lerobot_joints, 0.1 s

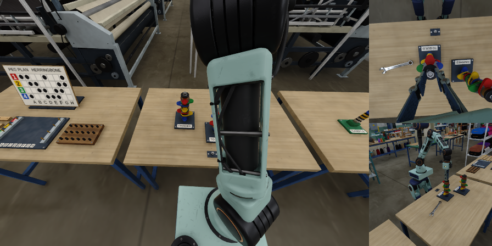R joints -38 26 -56 102 24 65 141, 487 -45 1099, -1 1 -100, -22 97 1, 28. Torso joints 412. Base. Camera -5 139 1542, 62 3 -78, 5 -100 0
{"j1.pos": -38.0, "j2.pos": 26.4, "j3.pos": -56.4, "j4.pos": 102.2, "j5.pos": 24.5, "j6.pos": 65.0, "j7.pos": 140.7, "grip.pos": 21, "t1.pos": 412.2, "forward.pos": 0.0, "left.pos": 0.0, "turn_left.pos": 0.0}

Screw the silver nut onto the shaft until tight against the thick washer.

{"j1.pos": -33.5, "j2.pos": 23.9, "j3.pos": -49.5, "j4.pos": 102.0, "j5.pos": 20.1, "j6.pos": 63.9, "j7.pos": 116.0, "grip.pos": 21, "t1.pos": 412.2, "forward.pos": 0.0, "left.pos": -0.2, "turn_left.pos": 0.0}
